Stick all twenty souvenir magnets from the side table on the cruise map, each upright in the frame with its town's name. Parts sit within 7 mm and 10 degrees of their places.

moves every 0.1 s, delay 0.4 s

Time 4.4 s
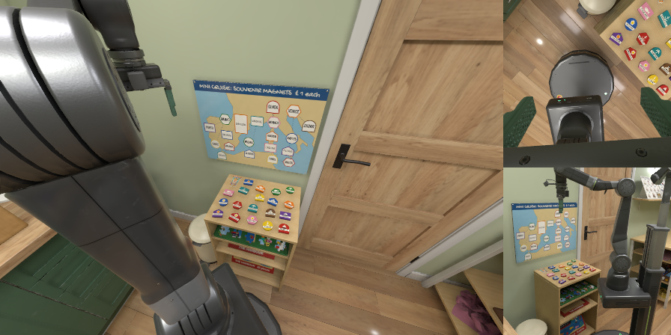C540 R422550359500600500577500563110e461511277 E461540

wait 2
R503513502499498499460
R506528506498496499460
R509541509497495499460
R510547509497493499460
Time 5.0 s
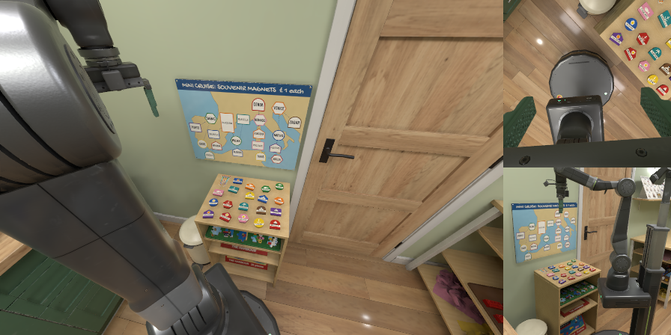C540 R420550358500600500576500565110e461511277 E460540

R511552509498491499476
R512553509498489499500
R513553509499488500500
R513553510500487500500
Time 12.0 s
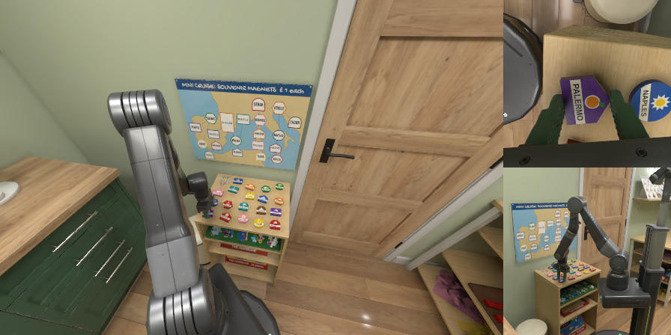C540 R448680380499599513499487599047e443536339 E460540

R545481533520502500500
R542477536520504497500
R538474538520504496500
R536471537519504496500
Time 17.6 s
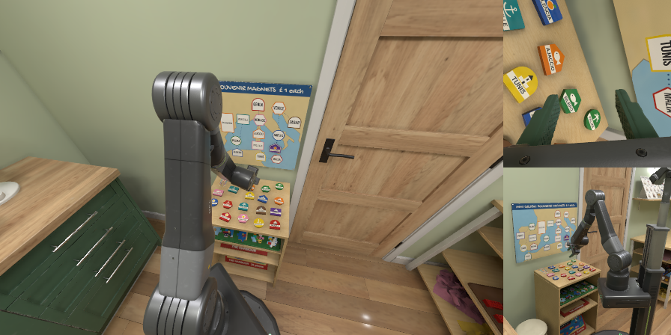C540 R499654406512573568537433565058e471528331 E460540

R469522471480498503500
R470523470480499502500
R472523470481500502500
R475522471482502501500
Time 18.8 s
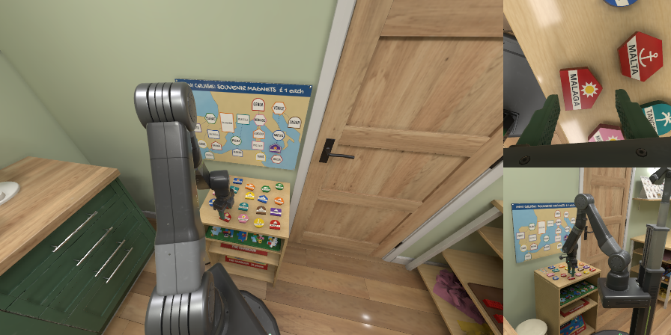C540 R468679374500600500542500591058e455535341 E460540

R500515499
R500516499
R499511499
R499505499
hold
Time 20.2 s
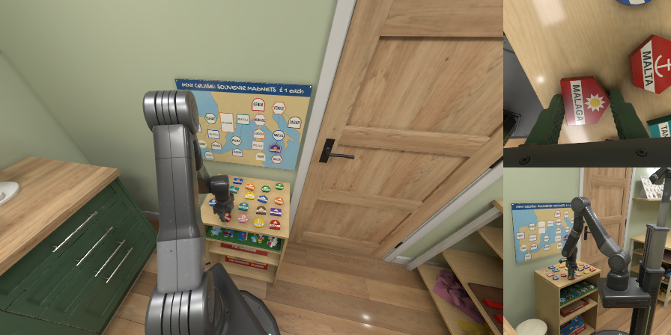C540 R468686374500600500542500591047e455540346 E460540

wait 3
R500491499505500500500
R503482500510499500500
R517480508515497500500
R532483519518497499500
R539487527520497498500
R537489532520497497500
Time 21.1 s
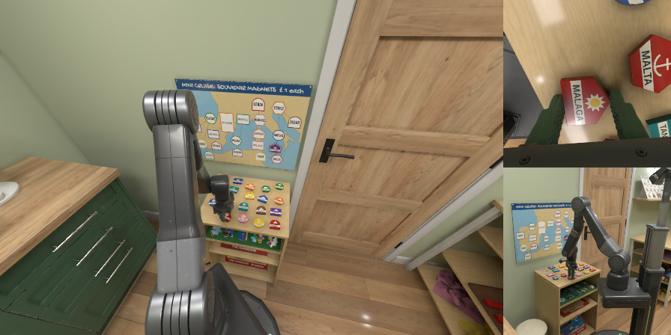C540 R468682374500600507541494591047e455536342 E460540

R529490536520498496500
R520490541520498495500
R511490545520499494500
R501490547519499494500
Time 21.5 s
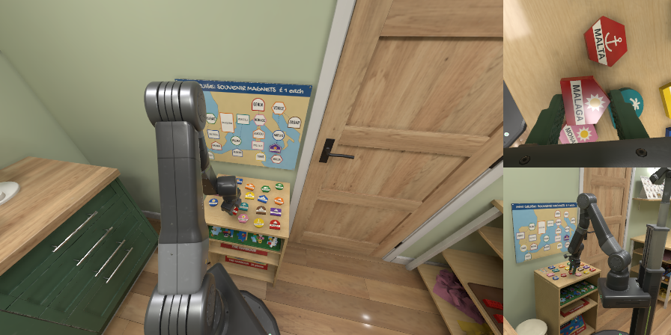C540 R483677385501594534537468588047e465534340 E460540

R492487548519499494500
R486483548519498494500
R480478547519498494500
R475474545519499494500
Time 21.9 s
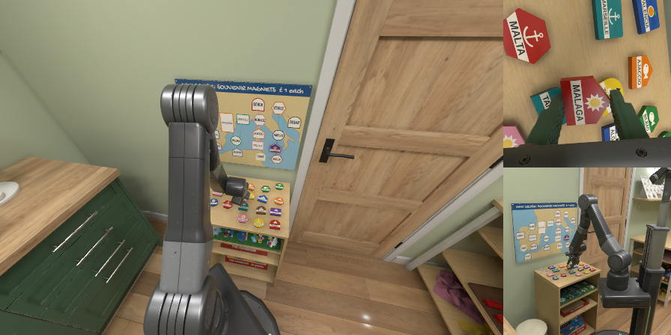C540 R488673401506582556532445577047e467538344 E460540

R470470541519499493500
R467467537519499493500
R465465533519499493500
R463463530519500493500
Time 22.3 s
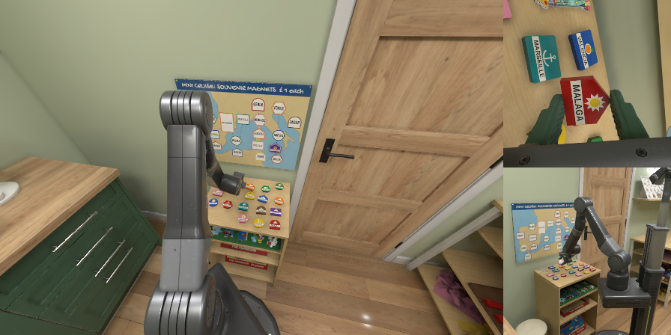C540 R482666422511563577525423559047e460541348 E460540

R462462527519500493500
R461462525519500493500
R462462526519500493500
R465465525518500493500
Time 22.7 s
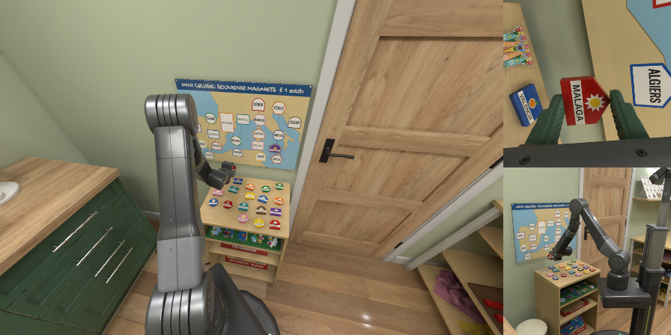C540 R466650440516535592514407533047e449543349 E460540

R480477522516500494500
R495491516512500495510
R501499509507499497507
R501499502
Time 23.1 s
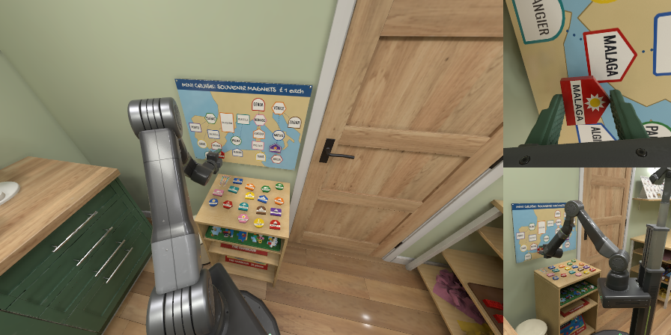C540 R451636450519510598505401509047e439547350 E460540

hold
hold
hold
hold
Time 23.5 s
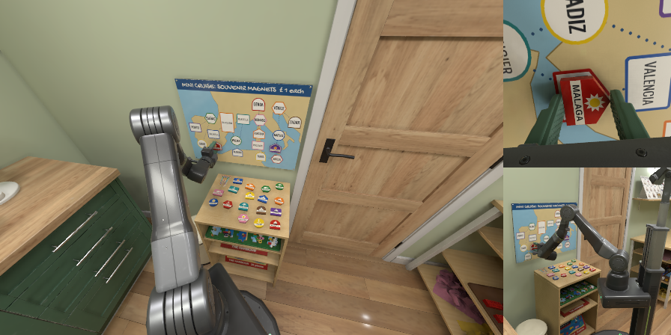C540 R448632456518495598499400495057e437552354 E460540

hold
hold
R500499500497501500500
R501499502494501501500
R500498502495500501500
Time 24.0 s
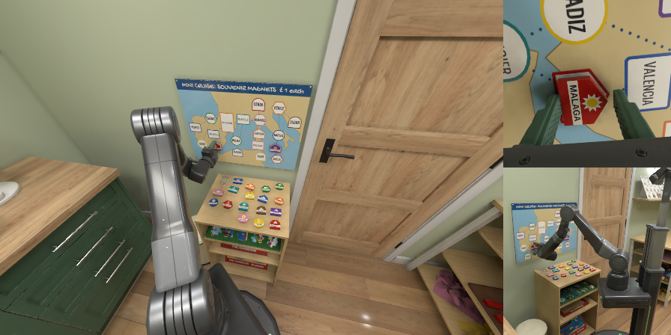C540 R448632456518495598499400495054e438552354 E460540

R501499501
R501500501
R500501502500500500508
R500500501
R500500499
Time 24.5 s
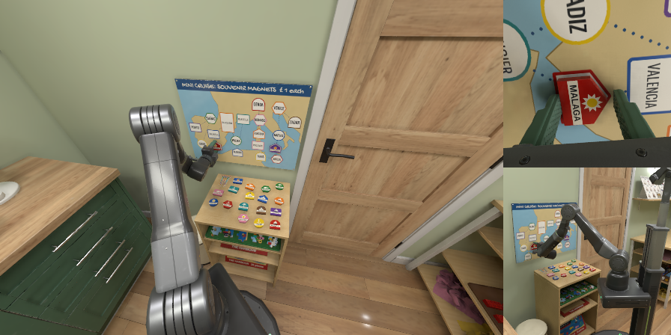C540 R448632457519501598500400501054e438550352 E460540

hold
hold
hold
R498499490496498502500
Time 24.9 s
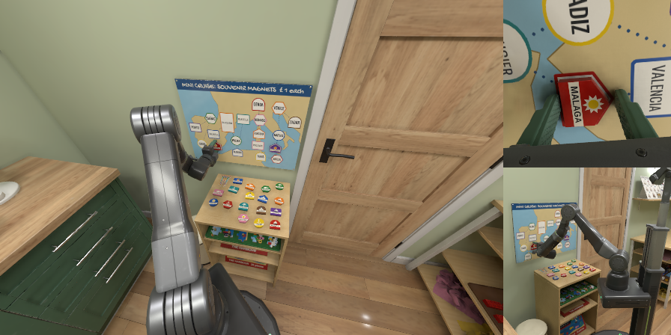C540 R449633458519501598500400501062e439551353 E460540

R497499481493497503500
R500502474489496503500
R505510472486495504495
R510515469484495505500
R512519466482496505500
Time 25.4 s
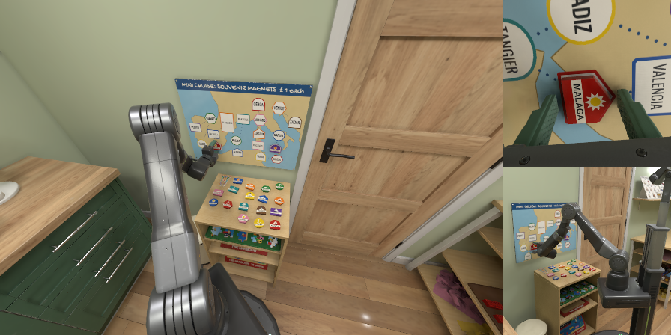C540 R448633453516509598503400509062e439547350 E460540

R515522464481496505500
R518524462481497504500
R520525460481498504500
R521526459481498504500
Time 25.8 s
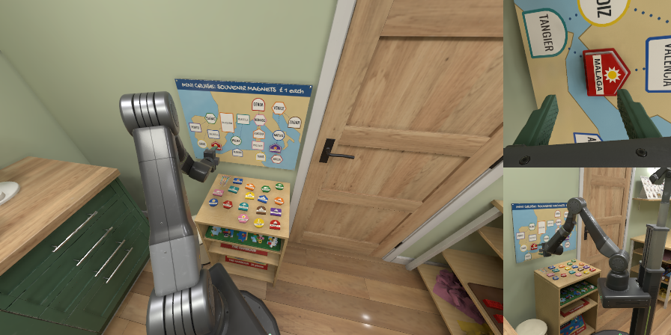C540 R451639442508530595507405530057e444538342 E460540

R523526458481498503500
R524526457481499502500
R525525457480499502500
R525524458480499502500
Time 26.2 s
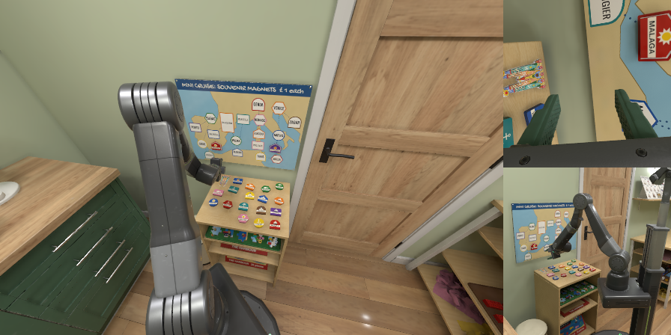C540 R460650425502556583511417555057e451533337 E460540

R525523458480500502500
R524522458481500501500
R523521460481500500500
R523520461480501500500
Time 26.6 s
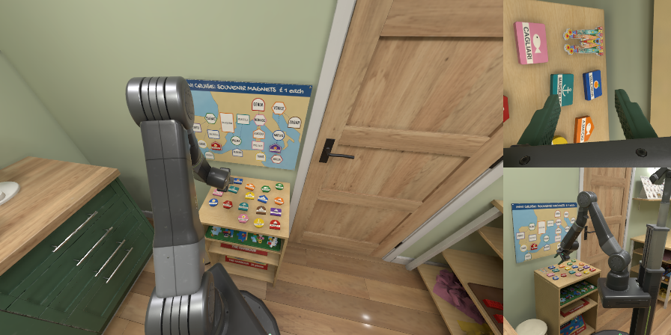C540 R470661408499577563512437577057e458531335 E460540

R521518462480501500500
R519516464481501500500
R516515466481501499500
R514513470482501499500
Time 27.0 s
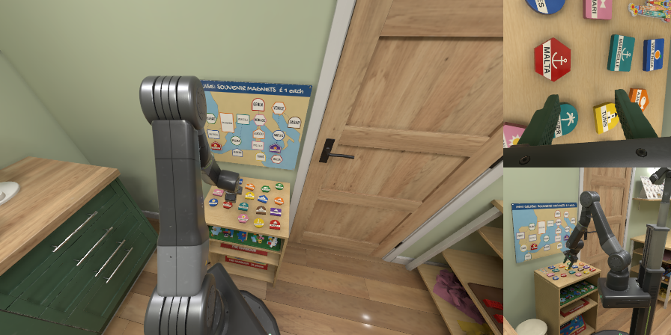C540 R480671391498592539513462592057e464531336 E460540

R511510475485501499500
R508507480488500499500
R504503488493500499500
hold
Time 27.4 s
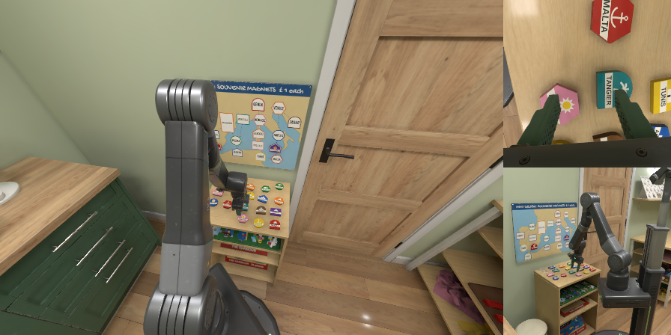C540 R488678375499600509515491599057e469533339 E460540

hold
hold
hold
R499508500
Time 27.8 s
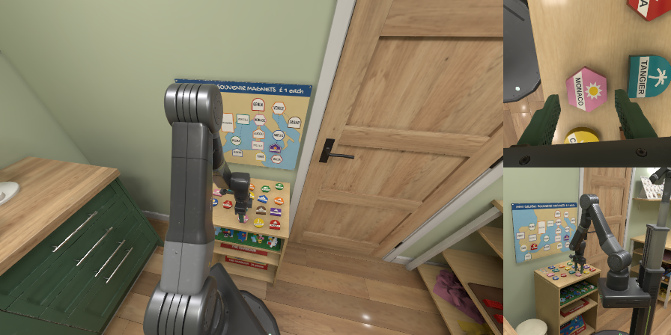C540 R490679371500600500515500599057e470535341 E460540

R499515499
R499516499
R500511499500500500500
R500506499
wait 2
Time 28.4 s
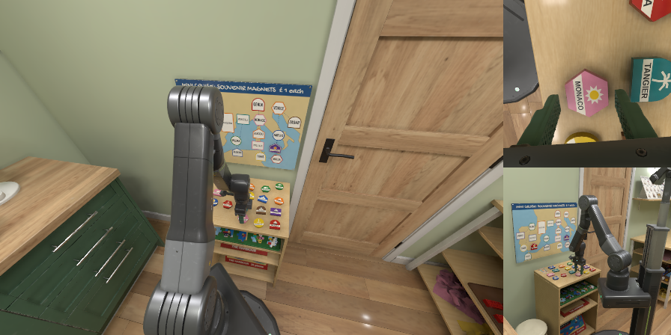C540 R489683371500600500515500599057e470539345 E460540

R499499500500500500460
R500499500500500500460
R500499499500500500460
hold
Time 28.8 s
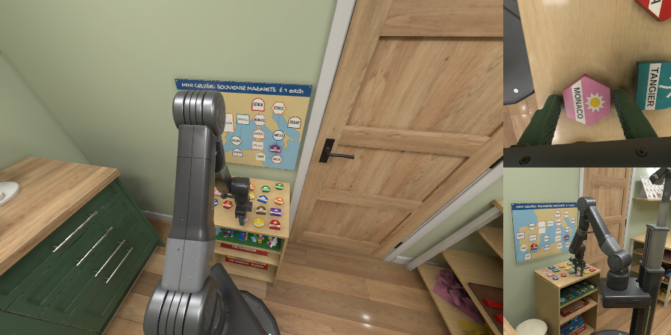C540 R489686371500600500515500599057e471540346 E460540

R499499499500500500460
R499499499500500500490
R500499499500500500490
R500500499500500500490
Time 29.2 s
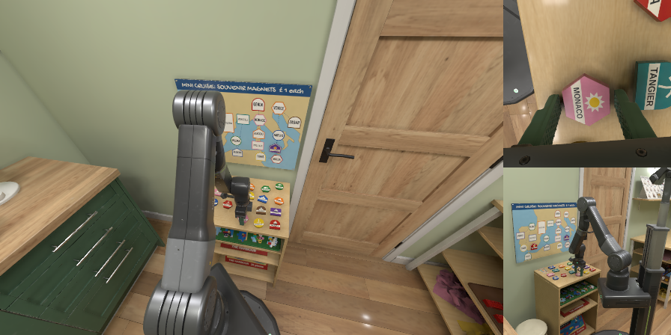C540 R489686371500600500515500599046e471540346 E460540

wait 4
R500491499505500499500
R500481501510501499500
R503469508515501498500
R506462517518501498500
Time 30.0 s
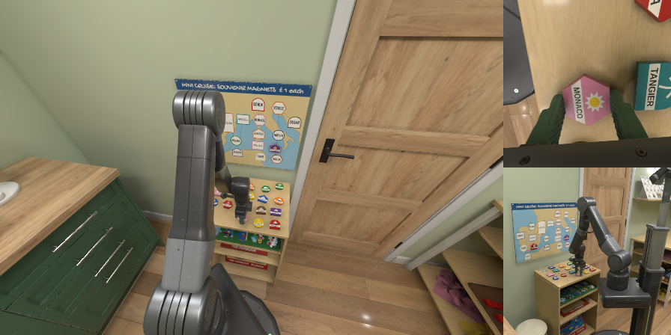C540 R489686371500600500515500599046e470540346 E460540

R508456525519501498500
R509453530519501497500
R510451532520501497500
R510451533520501498500
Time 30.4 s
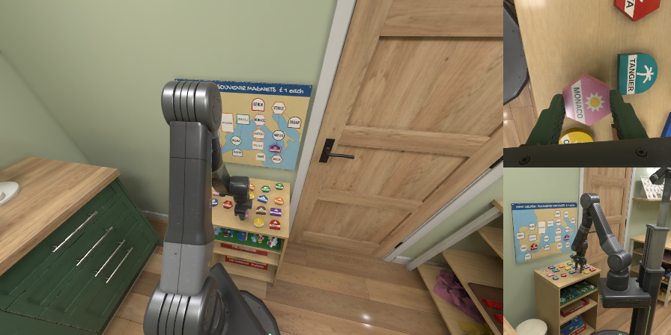C540 R491672376503597523516477596046e470531335 E460540

R509453534520501498500
R508456534520502498500
R507461532520502498500
R506465532520502497500
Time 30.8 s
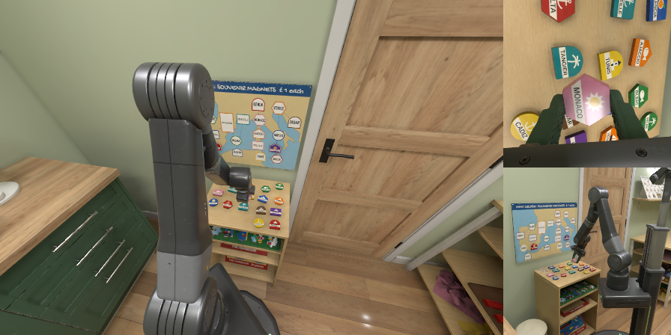C540 R495654389506588547516453587046e469522321 E460540

R506463533519502497500
R507458534519503496500
R508453534519503496500
R509450534519502495500
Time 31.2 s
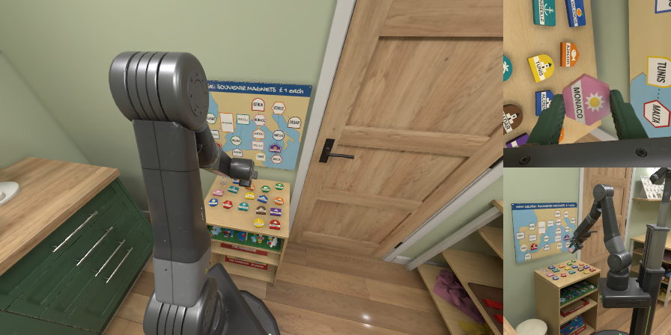C540 R498637403510571570516429569046e469519315 E460540

R509449534519501495500
R510450533520501495500
R511452533520500495500
R511453533519500494500
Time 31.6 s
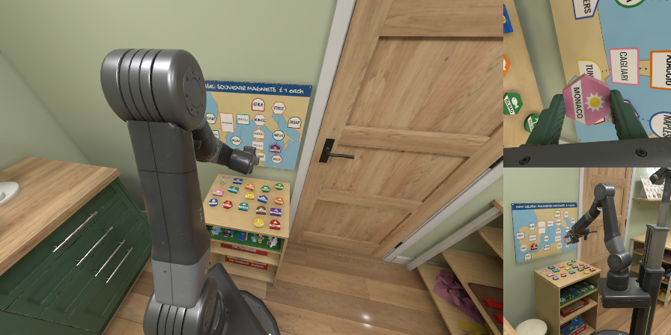C540 R502615420517545588513411543046e468518313 E460540

R510457531519500494500
R508465527519499495500
R506480522516499495500
R503493517512499496510
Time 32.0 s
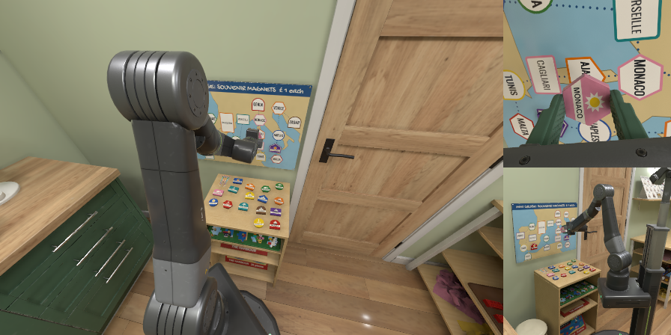C540 R507597433520521596507402520046e469520316 E460540

R501499509507499498507
hold
hold
hold
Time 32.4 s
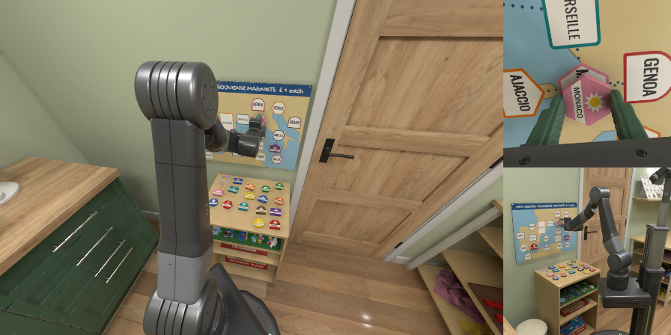C540 R510588444519496598499400496046e472524325 E460540

hold
hold
hold
R500499500497500501500
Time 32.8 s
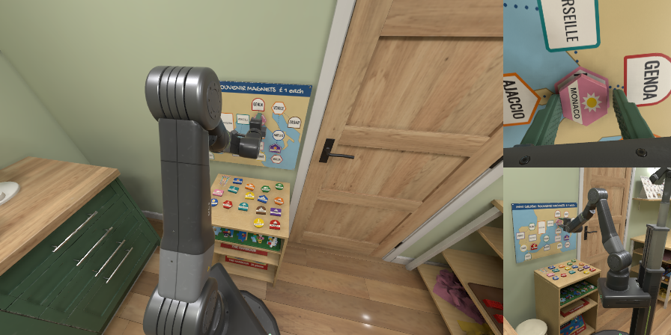C540 R510588444518495598499400495053e472525326 E460540

R500499502494500501500
R500499502
R500499501498500500500
R500500502
R500501502500500500508
hold
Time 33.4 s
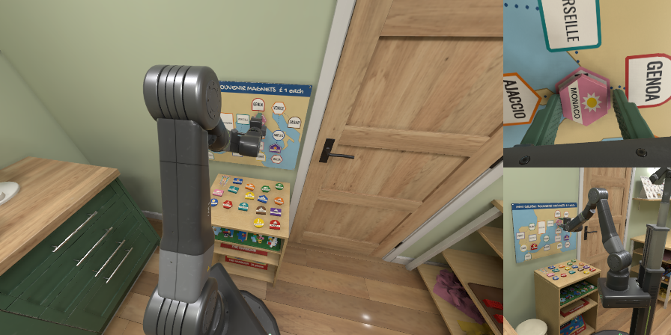C540 R510588445519500598500400500053e472525325 E460540

hold
hold
hold
hold
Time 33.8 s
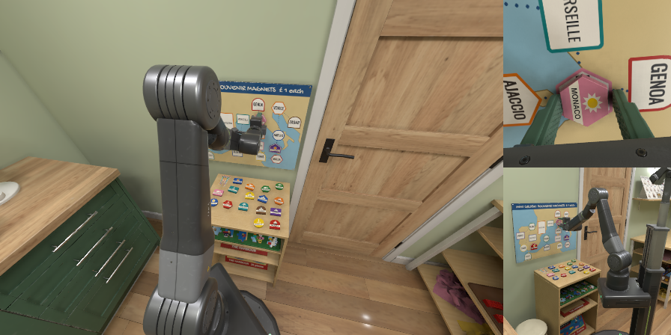C540 R510588446519501598500400501053e472525326 E460540

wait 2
R498499490496500501500
R497501481492501502500
R496508474489501503500
R497521472486501504500
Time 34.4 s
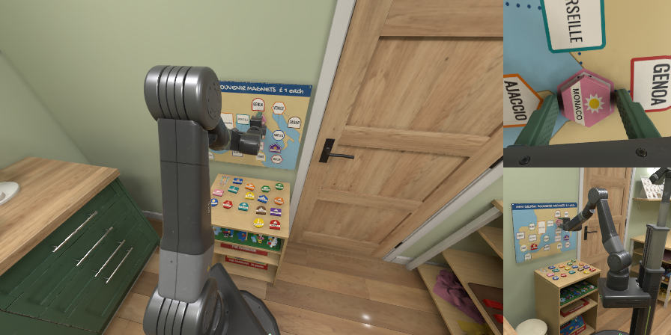C540 R510589446518502598500400502061e472525326 E460540

R499531469483502504500
R500538466481502504500
R500542463481501503500
R502544462480500503500
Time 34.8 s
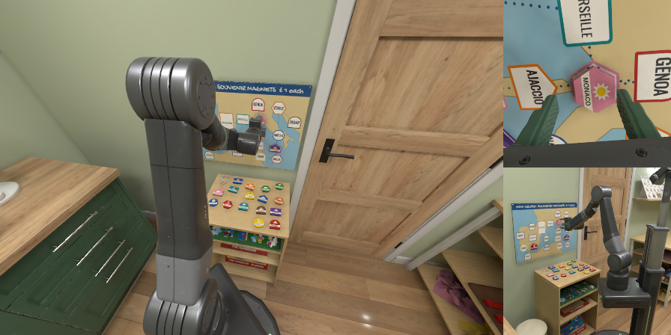C540 R509593437519517597505402517061e470520317 E460540

R504543461480499502500
R505541461480498500500
R506537462480498500500
R506533463481498501500
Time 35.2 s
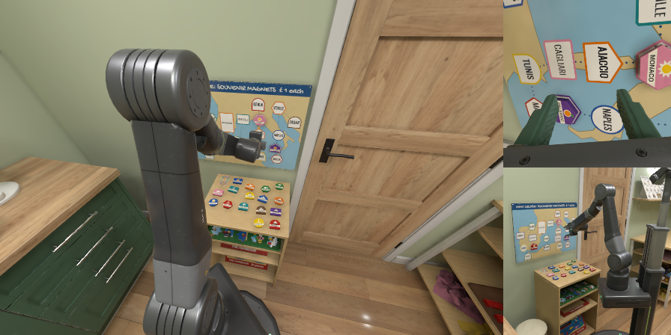C540 R509611422519545587510410543061e470518312 E460540

R506535463481498500500
R506540462480498499500
R504544462480499500500
R501546462480499502500
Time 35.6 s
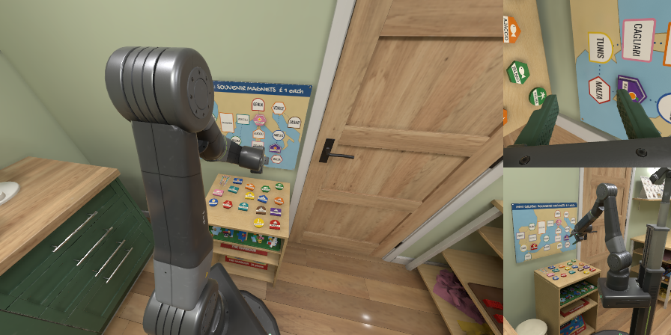C540 R512629404517570569508429570061e472518310 E460540

R499547463481499503500
R497547464481499504500
R495546465481500505500
R494543467481500506500
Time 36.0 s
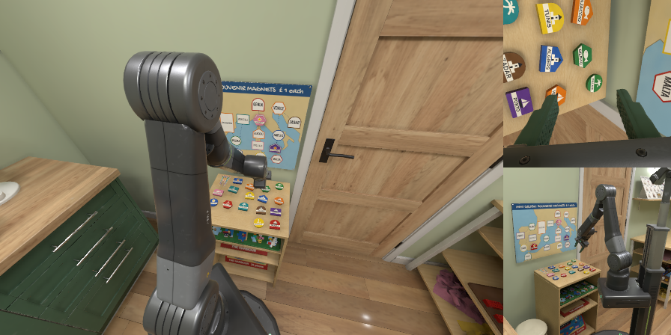C540 R514646390515586549507449586061e475520316 E460540

R493539470482500506500
R492534473483500506500
R492528477486501505500
R494521482489501504500
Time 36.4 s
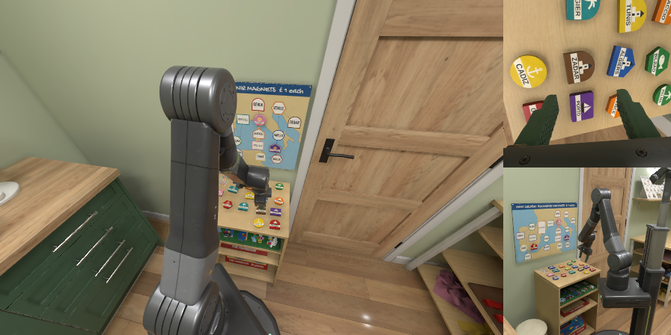C540 R512666375508597523509476597061e480527328 E460540

R496511490493500502500
R498503496
hold
hold
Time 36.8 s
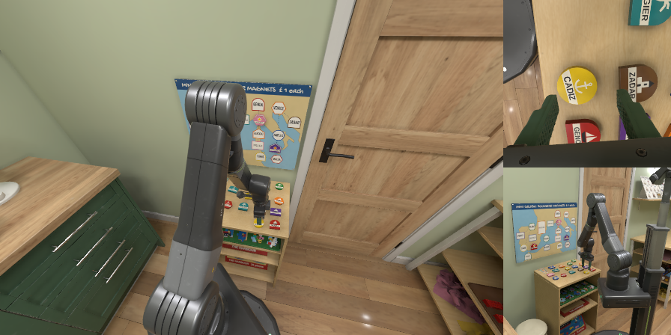C540 R509679365500600501511499599061e483535338 E460540

R500507500
R500514500
R500516500
R499512499
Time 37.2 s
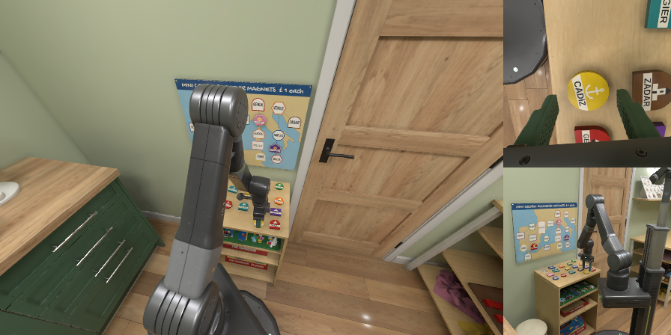C540 R509679365500600500511500599061e483535339 E460540

R499506499
hold
hold
R500499499500500500460
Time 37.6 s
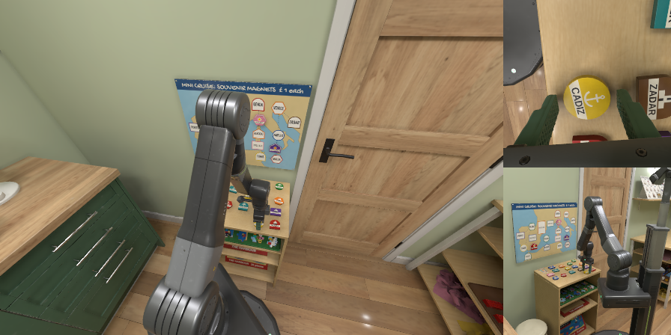C540 R509686365500600500511500599061e485540343 E460540

R500499499500500500460
R500499499500500500460
R499500499500500500460
R499500499500500500490
R499500500500500500490
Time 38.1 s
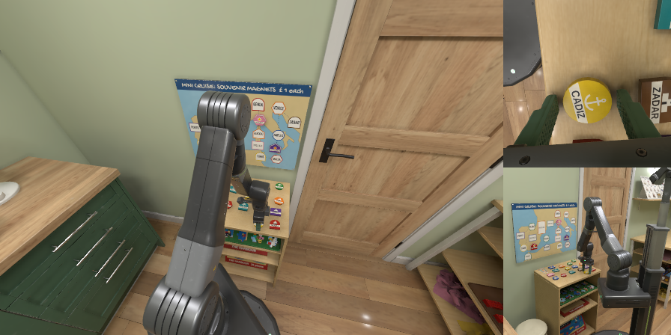C540 R509686365500600500511500599049e485540344 E460540

R500500500500500500490
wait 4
R499491499504500499500
R498482501508500498500
R489477510512500498500
R479477522515499498500
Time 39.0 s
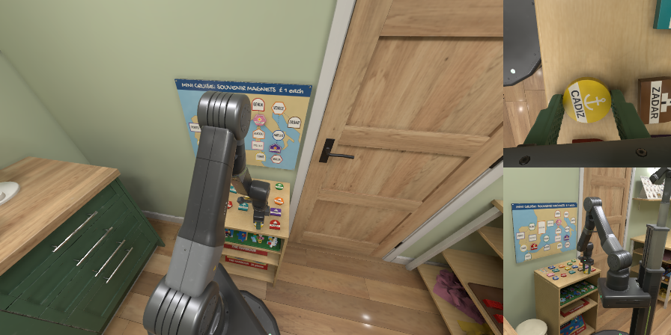C540 R509686365500600500511500599049e485540344 E460540

R470477533518498499500
R464477539519498500500
R461478540519499500500
R460479540520499500500
